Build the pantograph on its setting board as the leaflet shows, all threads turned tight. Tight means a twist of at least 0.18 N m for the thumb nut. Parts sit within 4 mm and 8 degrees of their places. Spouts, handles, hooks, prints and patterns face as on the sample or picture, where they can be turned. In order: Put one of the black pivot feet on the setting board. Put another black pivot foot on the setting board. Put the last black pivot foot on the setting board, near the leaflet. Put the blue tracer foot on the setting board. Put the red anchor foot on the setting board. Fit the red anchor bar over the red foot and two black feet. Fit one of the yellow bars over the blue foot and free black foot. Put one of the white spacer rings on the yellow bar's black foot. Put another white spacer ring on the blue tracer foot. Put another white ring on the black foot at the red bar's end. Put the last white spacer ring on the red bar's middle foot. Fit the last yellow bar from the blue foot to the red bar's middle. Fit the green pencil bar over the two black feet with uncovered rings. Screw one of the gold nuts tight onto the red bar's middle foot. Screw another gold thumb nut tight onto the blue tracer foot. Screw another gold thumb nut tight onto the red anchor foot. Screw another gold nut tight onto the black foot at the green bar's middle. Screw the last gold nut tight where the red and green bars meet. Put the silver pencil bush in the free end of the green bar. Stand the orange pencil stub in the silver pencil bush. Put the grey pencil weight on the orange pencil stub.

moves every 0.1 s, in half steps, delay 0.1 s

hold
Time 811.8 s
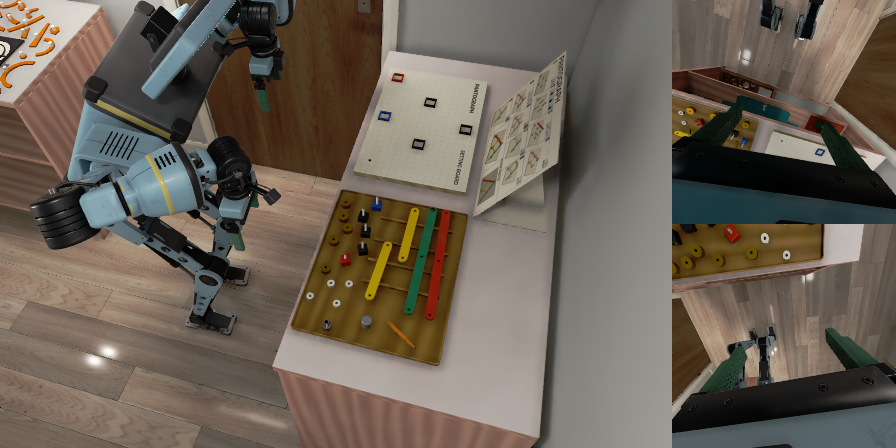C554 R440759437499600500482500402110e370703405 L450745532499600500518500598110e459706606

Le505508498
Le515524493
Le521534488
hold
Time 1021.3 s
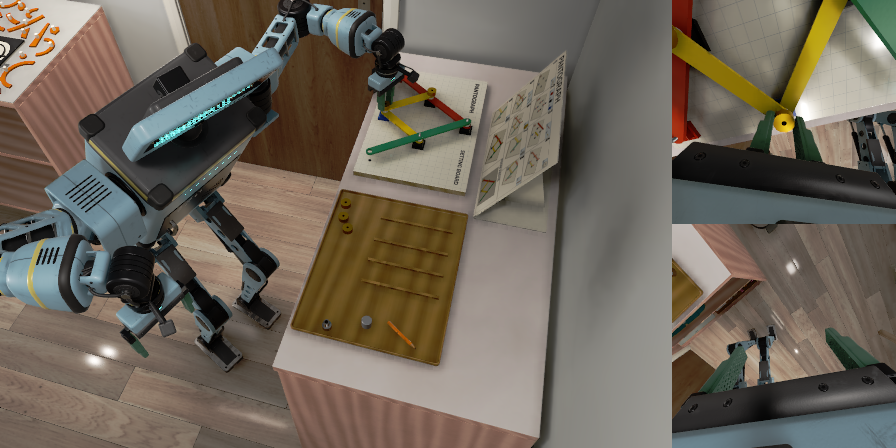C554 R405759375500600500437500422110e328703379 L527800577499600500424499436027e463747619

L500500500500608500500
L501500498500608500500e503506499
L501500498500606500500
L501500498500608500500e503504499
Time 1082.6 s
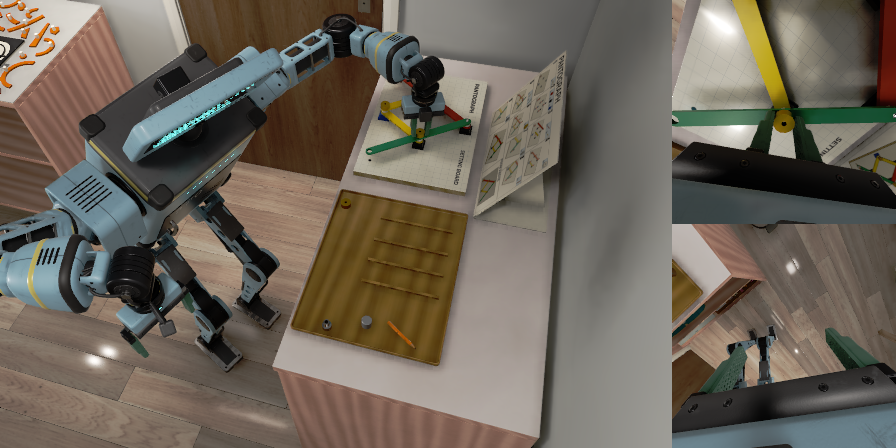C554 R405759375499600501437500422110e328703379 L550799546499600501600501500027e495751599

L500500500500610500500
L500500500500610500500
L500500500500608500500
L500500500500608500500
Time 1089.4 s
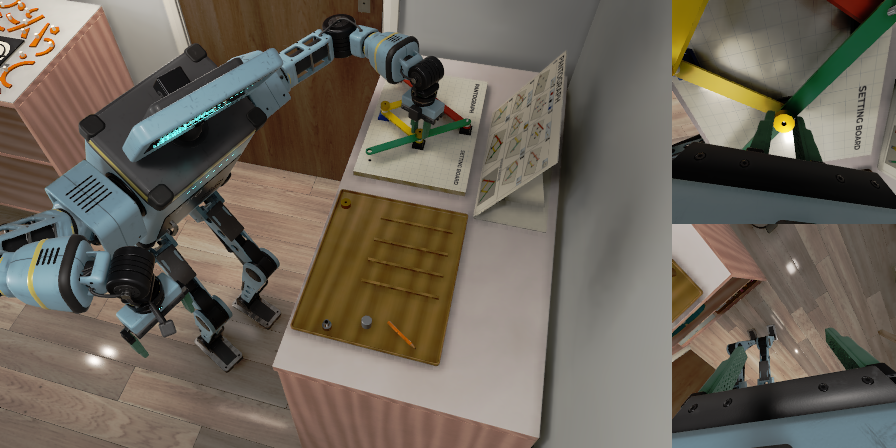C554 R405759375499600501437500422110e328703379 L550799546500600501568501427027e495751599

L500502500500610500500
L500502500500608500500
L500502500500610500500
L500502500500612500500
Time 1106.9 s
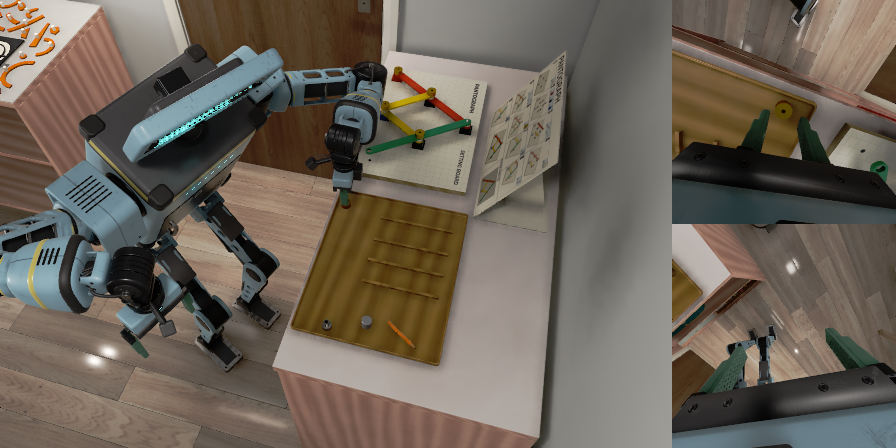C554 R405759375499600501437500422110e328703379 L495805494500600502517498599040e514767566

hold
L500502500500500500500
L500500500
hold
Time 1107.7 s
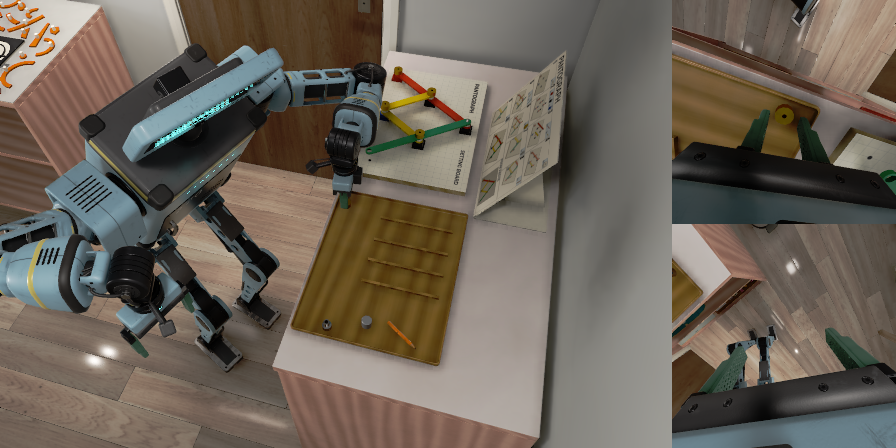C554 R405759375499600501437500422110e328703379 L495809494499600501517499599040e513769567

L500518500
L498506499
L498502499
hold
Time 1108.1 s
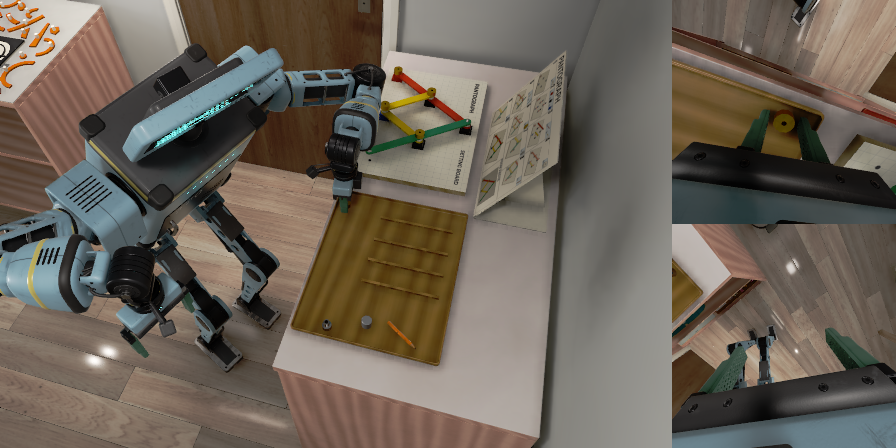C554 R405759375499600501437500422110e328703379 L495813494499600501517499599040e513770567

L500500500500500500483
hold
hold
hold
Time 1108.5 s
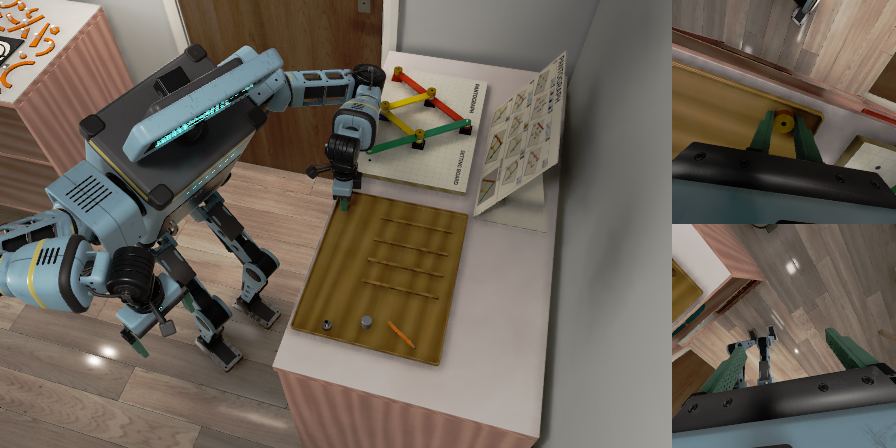C554 R405759375499600501437500422110e328703379 L495813494499600501517499599027e513771567

hold
L500500500500500500495
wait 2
L500472500500498500504
L503442503500494500500
L519424513500482500500
L539422527500468500500
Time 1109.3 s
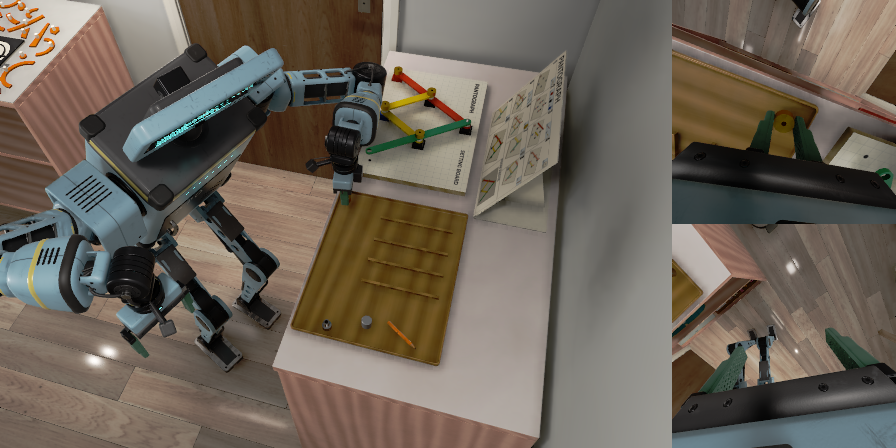C554 R405759375499600501437500422110e328703379 L496805495499600501514499599027e513768567

L560436540500462500500
L573456552500462500500
L582474557500462500500
L585486560501460498500
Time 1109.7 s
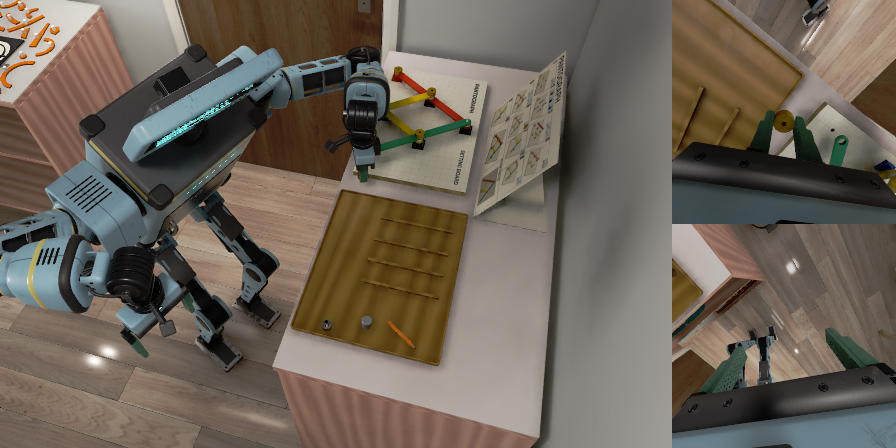C554 R405759375499600501437500422110e328703379 L509792504499600501485499599027e511761576

L583494559501462498500
L585496560500462500500
L585498560500462500500
L585500558501462498500
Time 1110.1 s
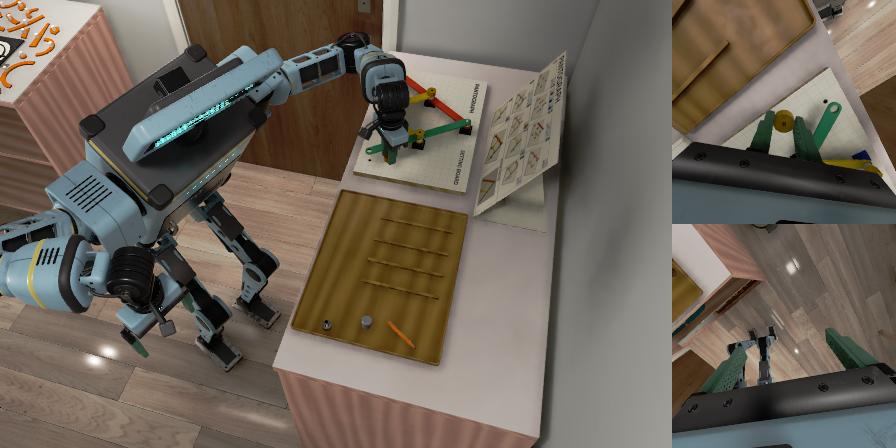C554 R405759375500600501437500422110e328703379 L528791517499600500457499590027e505757587

L584500557501462498500
L583500559501462498500
L585500560501462498500
L584500557500462500500e503494497
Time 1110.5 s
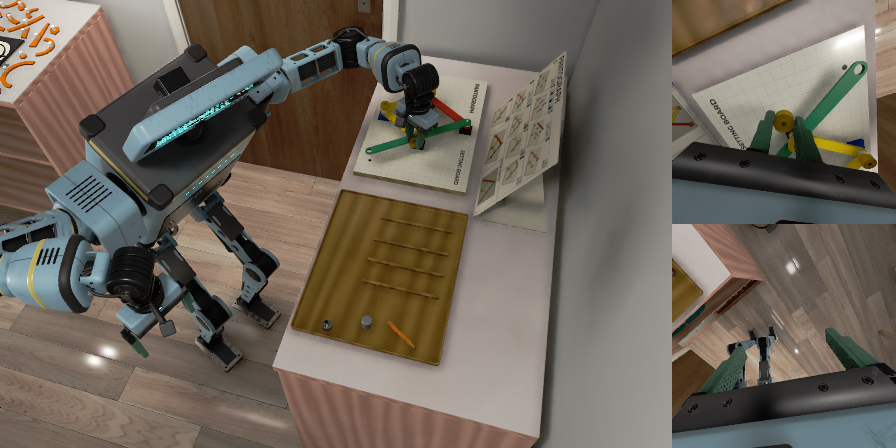C554 R405759375500600501437500422110e328703379 L546791531499600500433499574027e502755590

L584500557500462500500
L584498557501462498500
L585502558503462499500
L585504558503462499500
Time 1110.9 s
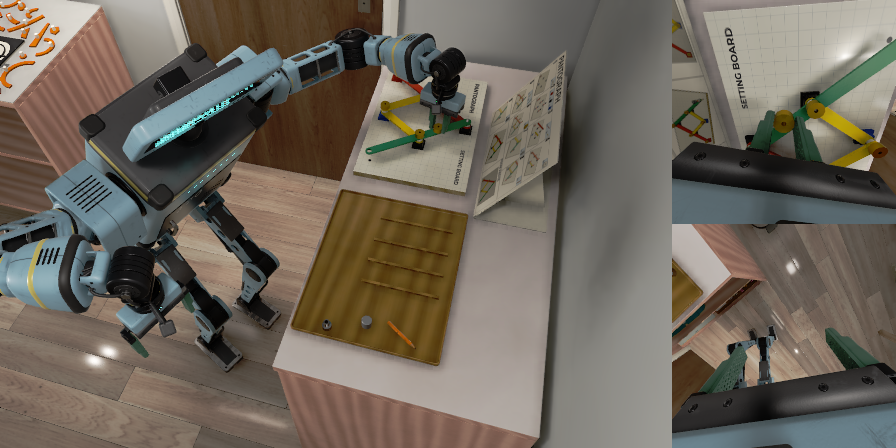C554 R405759375500600501437500422110e328703379 L564791544499600500414499552027e504755588

L586506556501462498500
L582510555501462498500
L566514543501470498500
L545518529501478498500
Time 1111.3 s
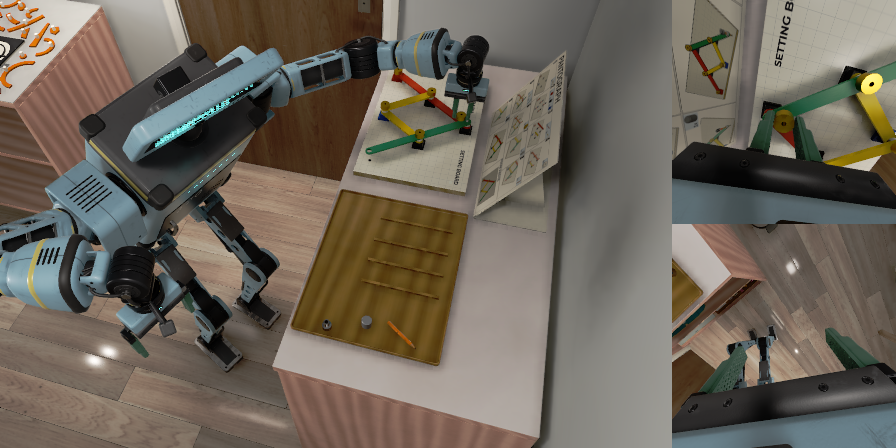C554 R405759375499600501437500422110e328703379 L582793556498600500403499525027e510756579

L525514513503488499500
L509510503503496499500
L503504499501498498500
hold
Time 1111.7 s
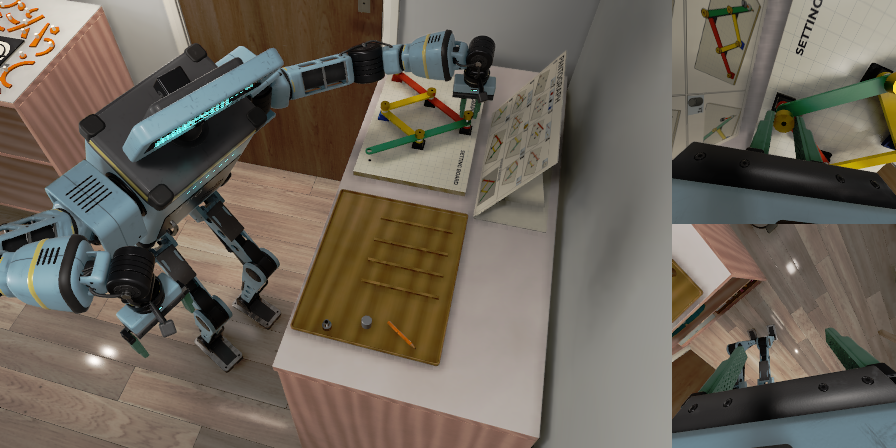C554 R405759375499600501437500422110e328703379 L586796559499600501402499517027e513756573

hold
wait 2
L503502499
L503506499
L501510498
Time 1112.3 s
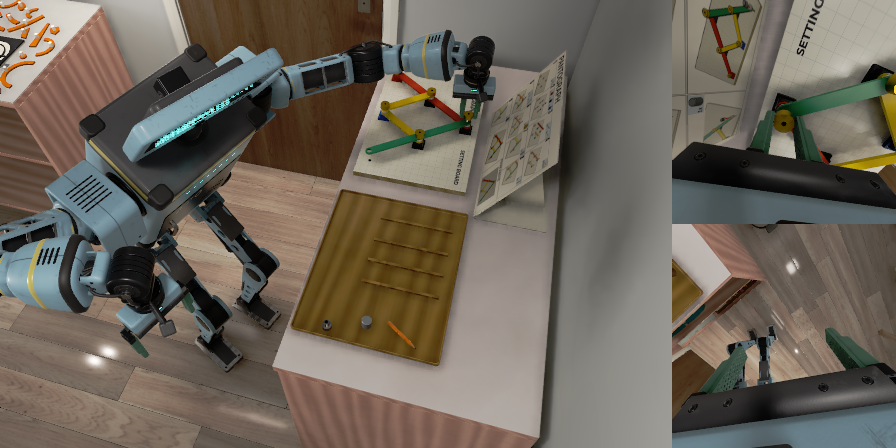C554 R405759375499600501437500422110e328703379 L586796559499600500401499517027e513756573

L500514500
L500510500
hold
hold
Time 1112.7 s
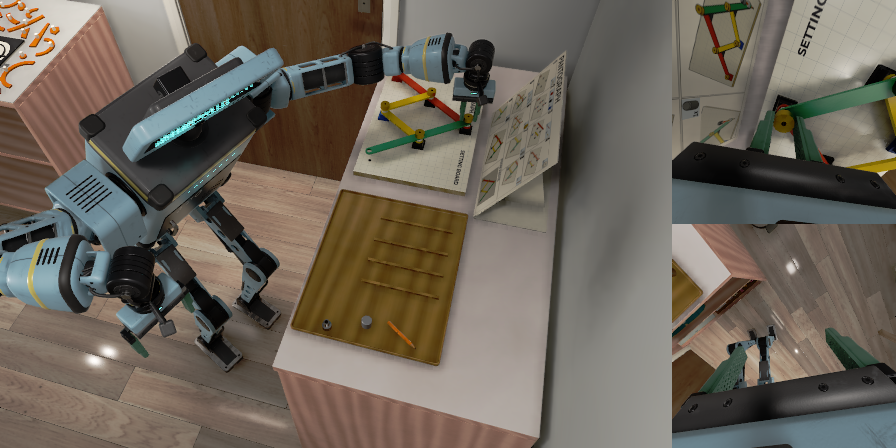C554 R405759375499600501437500422110e328703379 L587799559499600501401499517027e512757573

L500500500500540500506
L500500500500580500500
L500500500500596500500
L500500500500594500500
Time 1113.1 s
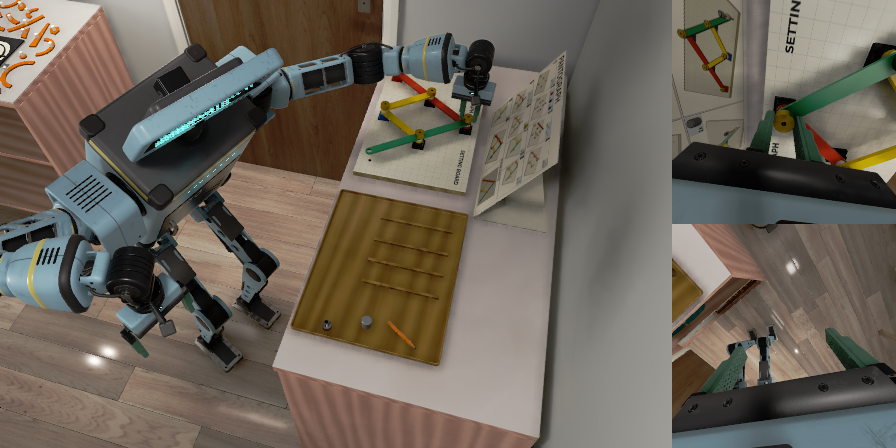C554 R405759375499600501437500422110e328703379 L587799559499600500411499545027e512757573

L500500500500594500500
L501500498500594500500
L501500498500596500500
L501498498500590500500
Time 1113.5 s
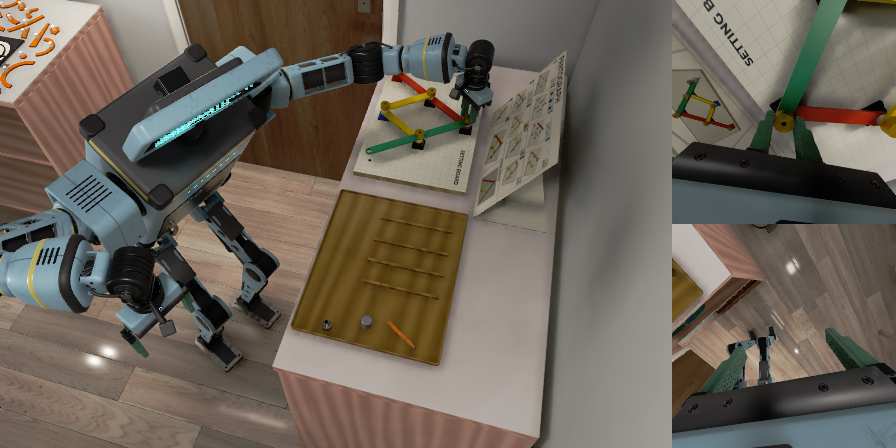C554 R405759375499600501437500422110e328703379 L587799559499600500462499592027e512756574

L500498500498556499500
L500498500498520499500
hold
hold
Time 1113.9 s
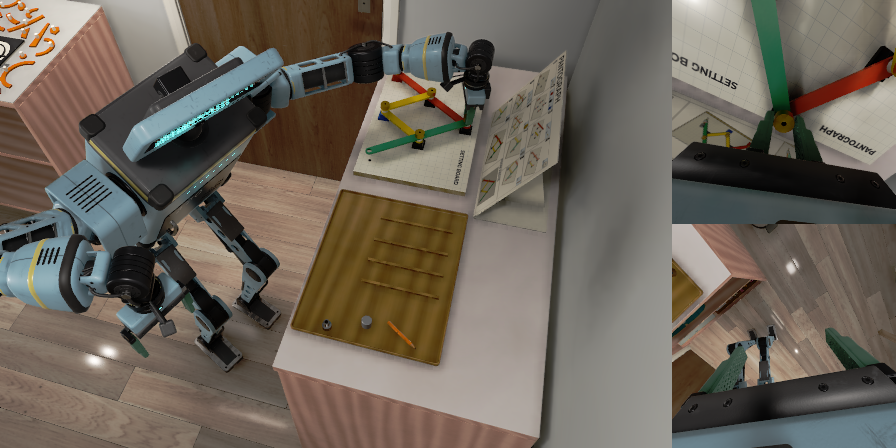C554 R405759375499600501437500422110e328703379 L586799559499600500504500600027e512756574

L501500498500500500510
L501500498500498500508
L500500500500496500500
L501500503500488500500
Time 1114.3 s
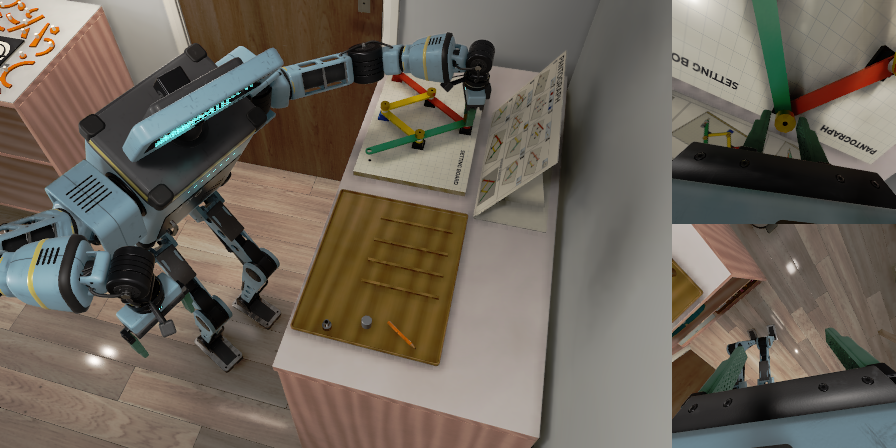C554 R405759375499600501437500422110e328703379 L587799559499600500504500600035e512756574

L499500502500452500500
L500500500500414500500
L500500500500400500500
L500500500500396500500
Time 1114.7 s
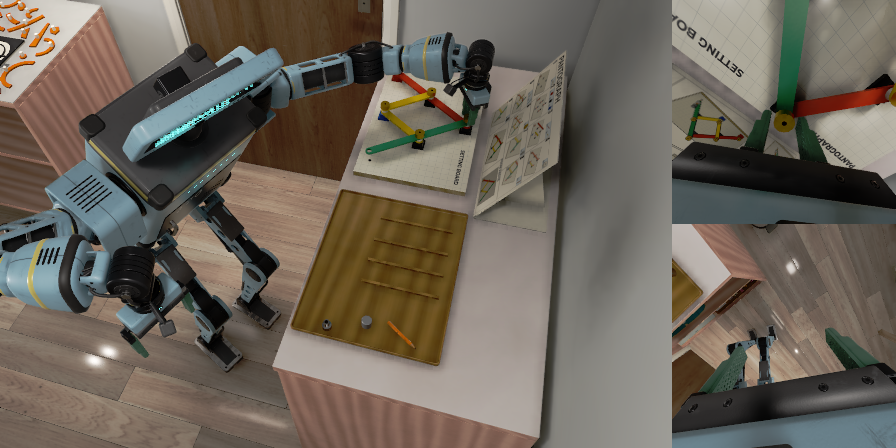C554 R405759375499600501437500422110e328703379 L587799559499600500469499595035e512756574

L500500500500396500500
L500500500500396500500
L500502500500394500500
L500502500500396500500
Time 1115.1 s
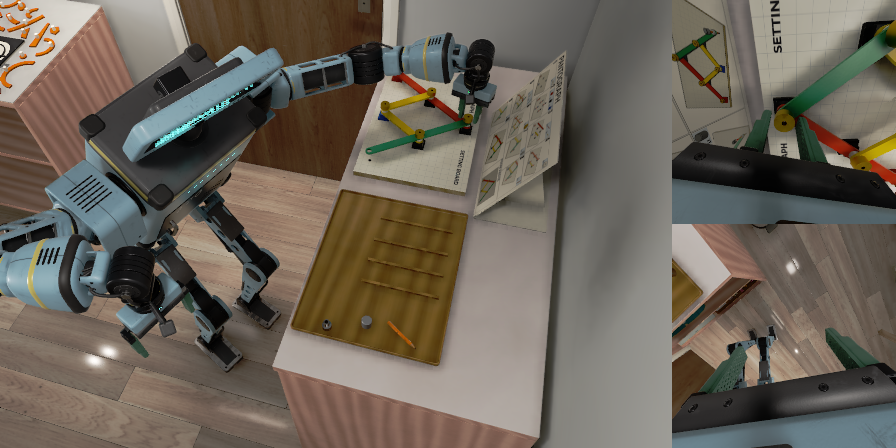C554 R405759375499600501437500422110e328703379 L587799559499600500411499545035e513757573

L500500500500396500500
L500500500500396500500
L500500500500394500500
L500500500500396500500
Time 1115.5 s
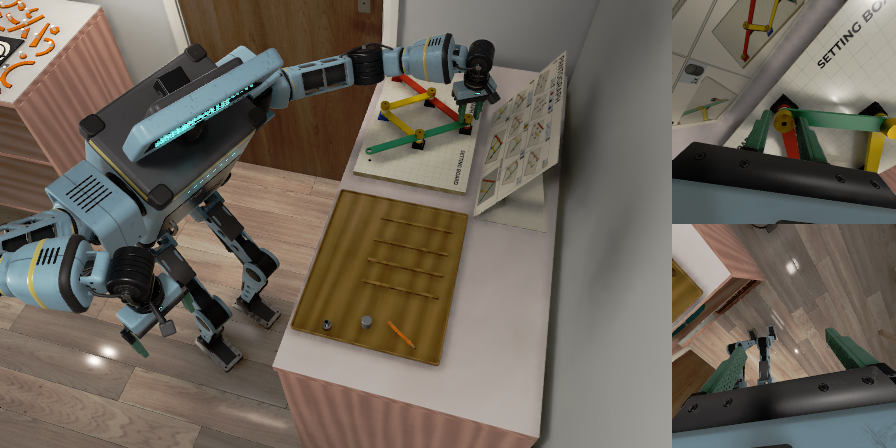C554 R405759375499600501437500422110e328703379 L587799559499600500405499469035e513758573

L500500500500396500500
L500500500500396500500
L500500500500396500500
L500500500500396500500
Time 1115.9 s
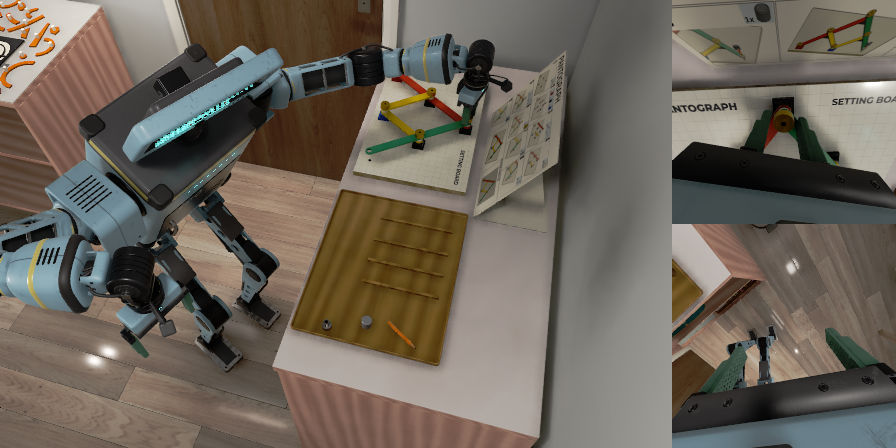C554 R405759375499600501437500422110e328703379 L587799559499600500455500411035e513758572

L500500500500396500500
L500500500500396500500
L500500500500394500500
L500500500500394500500
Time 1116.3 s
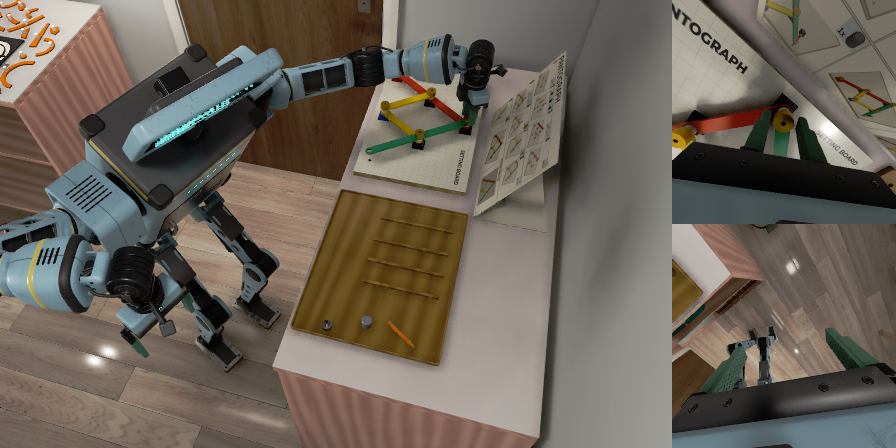C554 R405759375499600501437500422110e328703379 L587799559499600500530500405035e513759572

L500500500500396500500
L500500500500396500500
L500500500500396500500
L500500500500396500500
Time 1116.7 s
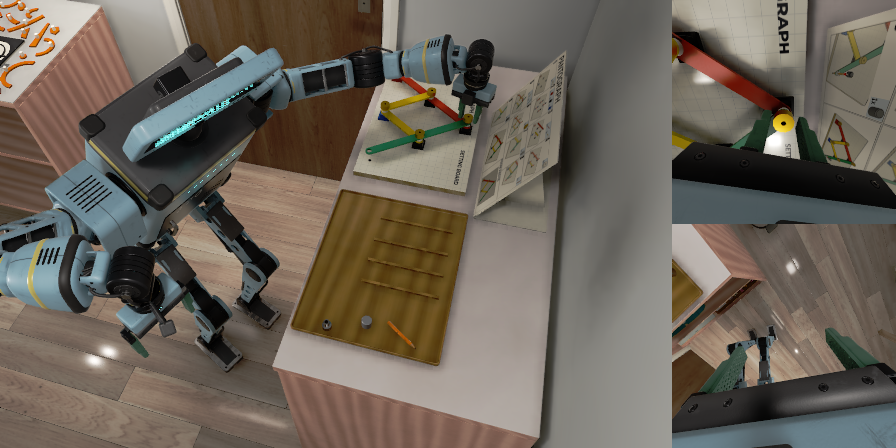C554 R405759375499600501437500422110e328703379 L587799559499600500589501455035e513760572

L500500500500396500500
L501500498500402500489
L500500500499428502500
L500500500499468502500
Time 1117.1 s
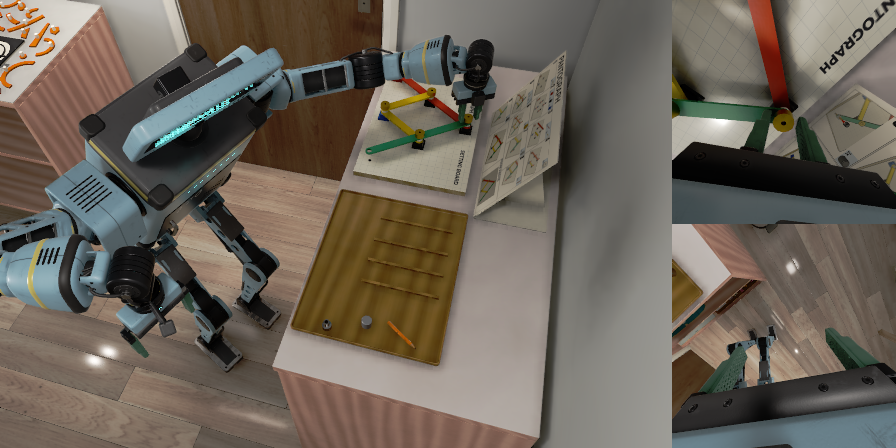C554 R405759375499600501437500422110e328703379 L587799559500600500596500529034e513761572

L500500500500528500500
L500500500500580500500
L500500500500604500496
L500500500500606500500
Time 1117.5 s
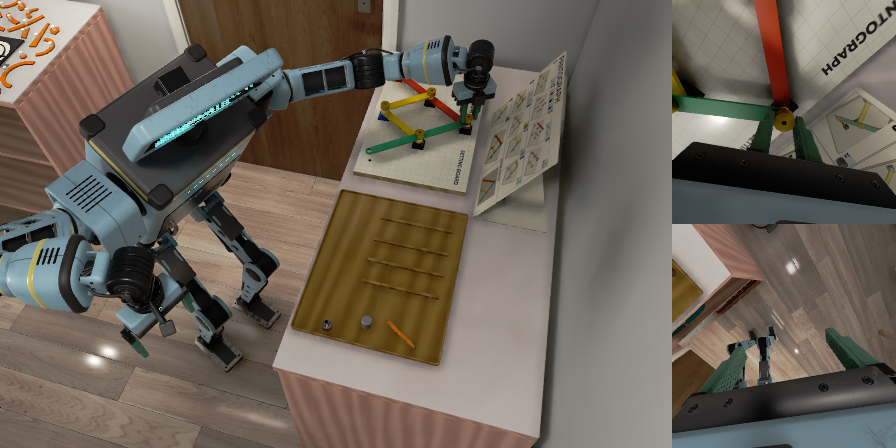C554 R405759375499600501437500422110e328703379 L587799559499600500599501515027e513760571

L500500500500606500500
L500500500500606500500
L502500501500606500500
L502500501500608500500
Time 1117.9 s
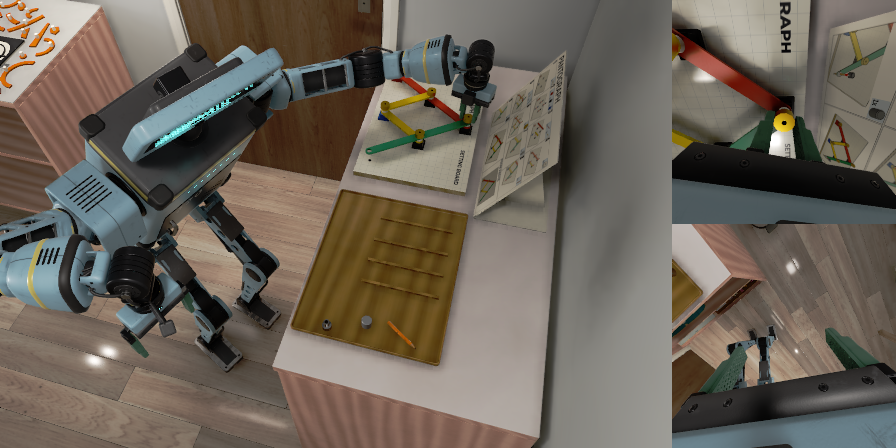C554 R405759375499600501437500422110e328703379 L586799559499600500580501440027e513759572

L502500501499608497500
L502500501499608497500
L503500499501608498500
L503500499501606498500
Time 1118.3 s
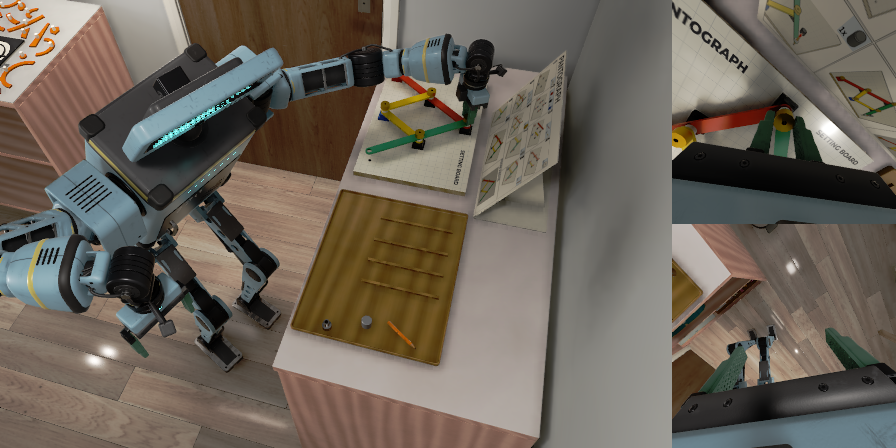C554 R405759375499600501437500422110e328703379 L586799559499600500511500401027e513759573

L503500499498606499500
L503500499498608499500
L503500499501608498500
L503500499499606497500
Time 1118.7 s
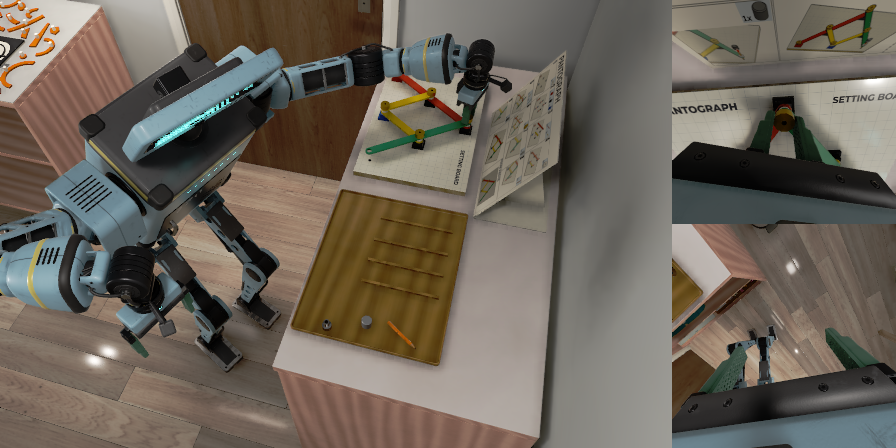C554 R405759375499600501437500422110e328703379 L586799559498600500436499423027e513758573

L501500498498606499500
L501500496500608500500
L501500496500608500500
L501500496498608499500
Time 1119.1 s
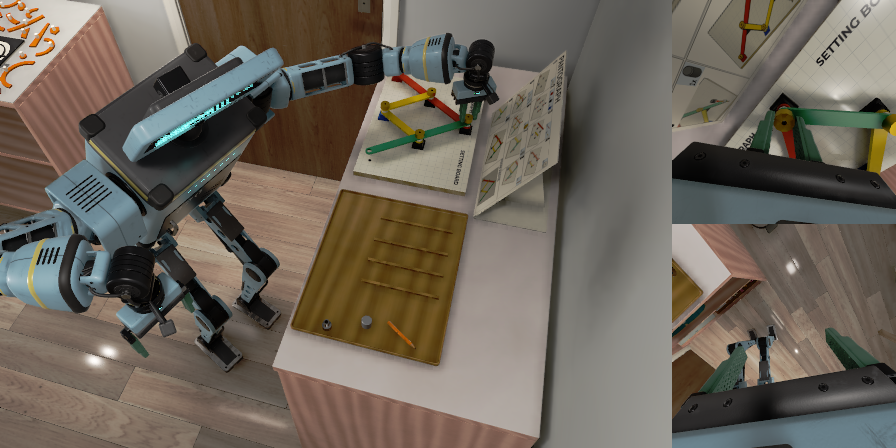C554 R405759375499600501437500422110e328703379 L587799559499600501400499492027e513757573

L501500498498608499500
L501500498498608499500
L501500498498606499500
L501500498500608500500
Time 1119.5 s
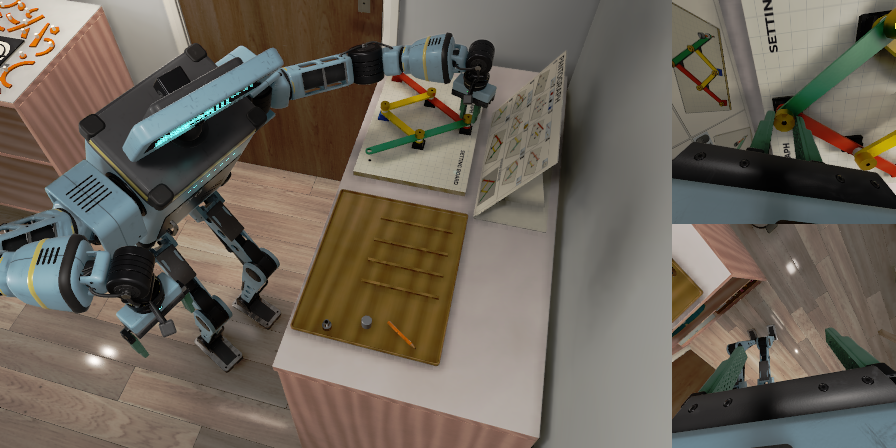C554 R405759375499600501437500422110e328703379 L587799559499600501426499567027e512757574

L499500497500608500500
L499500497499600502500
L499500497497562501500
L499500497498522499500
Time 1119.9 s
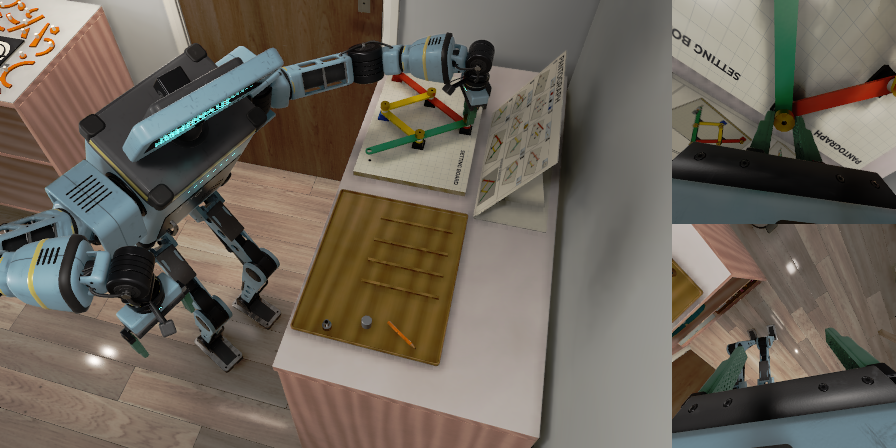C554 R405759375499600501437500422110e328703379 L587799559499600501495499600027e512756574

hold
L501500498499500502500
hold
hold
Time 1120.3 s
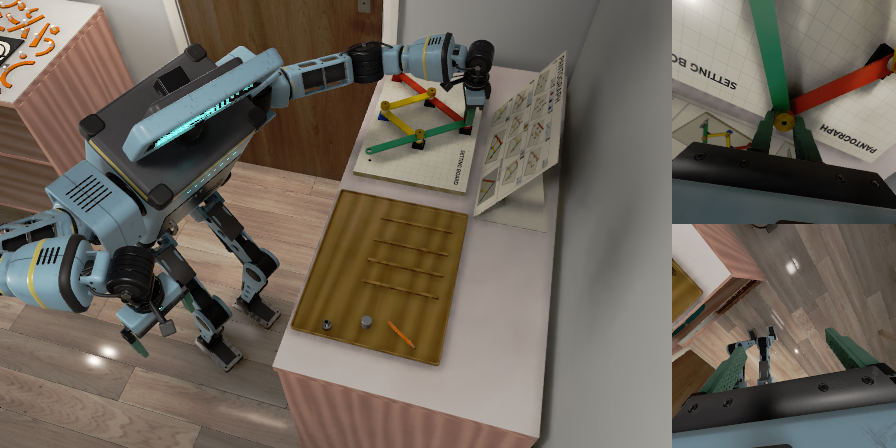C554 R405759375499600501437500422110e328703379 L587799559499600501505499600027e513756573

L498500499498496499510
L498500499498486499509
L498500499498450499500
L500500500500414500500
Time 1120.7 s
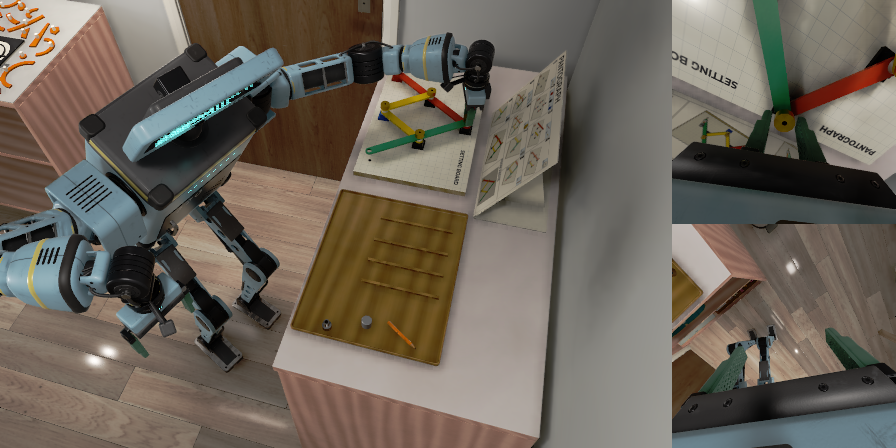C554 R405759375499600501437500422110e328703379 L587799559499600500501500600036e512756574

L502500501500398500500
L500500500500398500500
L499500502500396500500
L500500500500394500500
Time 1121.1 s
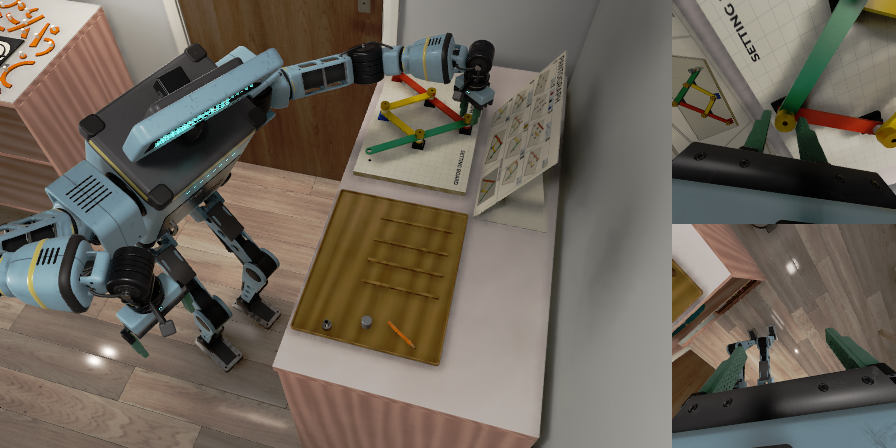C554 R405759375499600501437500422110e328703379 L587799559499600500436499577036e512757574

L500500500500394500500
L500500500500396500500
L500500500498396499500
L500500500500396500500
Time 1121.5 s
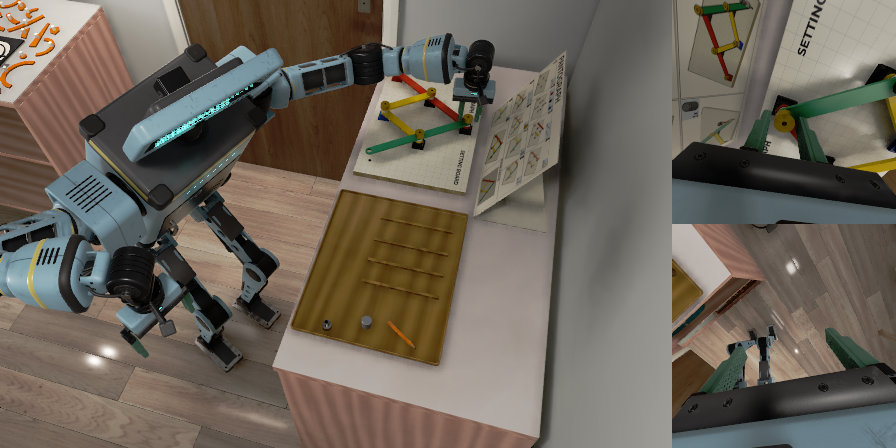C554 R405759375499600501437500422110e328703379 L587799559499600501400499508036e513757573

L500500500500396500500
L501500498500398500500
L500500500500396500500
L500500500500396500500
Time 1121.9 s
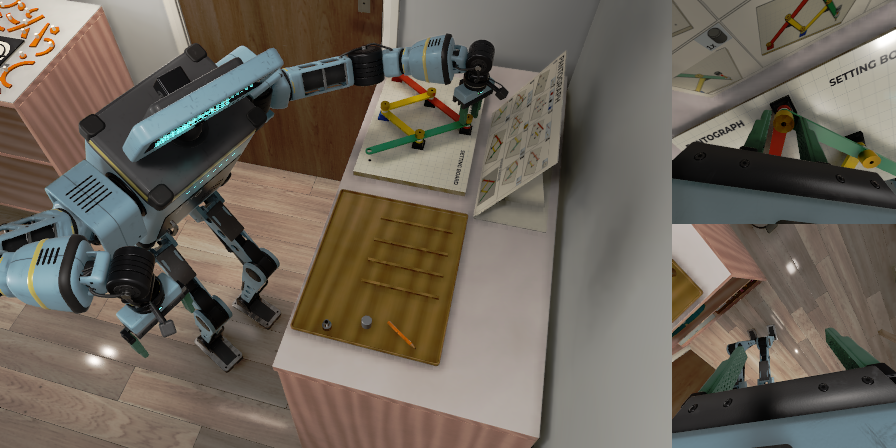C554 R405759375499600501437500422110e328703379 L587799559499600500423500436036e513758573

L499500502500394500500
L499500502500396500500
L500500500500396500500
L500500500500394500500
